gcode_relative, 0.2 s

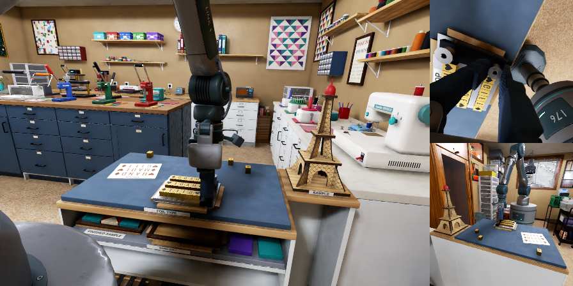R 456 -65 62, -6 -2 -100, -94 -32 7, 22. Base. Camera 11 -259 340, 89 35 -30, 38 -92 3

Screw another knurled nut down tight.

G91 G1 X-0.4 Y3.2 Z-0.1 A0.2 B-0.3 C-13.8 S0.0
